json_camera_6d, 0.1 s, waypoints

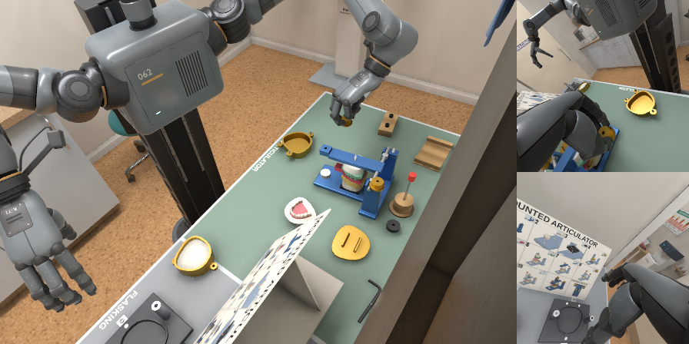R -292 142 541, 13 65 75, 48 62 -62, 96, tips 17 -13 122, 29 106 123, 6 107 125, -18 107 121. L 232 -148 905, 10 66 74, 91 -37 20, 17, tips 17 -28 123, 25 -61 124, 6 -63 124, -14 -43 56. Base. Camera 766, -14 -65 -75
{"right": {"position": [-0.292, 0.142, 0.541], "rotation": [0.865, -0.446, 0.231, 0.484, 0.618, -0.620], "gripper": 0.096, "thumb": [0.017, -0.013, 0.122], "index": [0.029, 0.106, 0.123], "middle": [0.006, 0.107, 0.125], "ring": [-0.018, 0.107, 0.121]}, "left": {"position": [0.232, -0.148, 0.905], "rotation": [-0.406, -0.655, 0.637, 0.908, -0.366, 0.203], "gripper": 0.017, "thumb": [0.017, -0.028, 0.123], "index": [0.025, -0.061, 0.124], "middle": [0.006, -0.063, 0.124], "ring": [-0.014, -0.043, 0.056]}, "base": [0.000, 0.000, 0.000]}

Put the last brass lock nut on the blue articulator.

{"right": {"position": [-0.292, 0.142, 0.541], "rotation": [0.863, -0.449, 0.232, 0.487, 0.616, -0.619], "gripper": 0.096, "thumb": [0.017, -0.013, 0.122], "index": [0.029, 0.106, 0.124], "middle": [0.006, 0.107, 0.125], "ring": [-0.018, 0.107, 0.121]}, "left": {"position": [0.250, -0.140, 0.881], "rotation": [-0.407, -0.653, 0.638, 0.907, -0.371, 0.199], "gripper": 0.003, "thumb": [0.018, -0.039, 0.121], "index": [0.025, -0.056, 0.123], "middle": [0.006, -0.057, 0.122], "ring": [-0.013, -0.041, 0.058]}, "base": [0.000, 0.000, 0.001]}
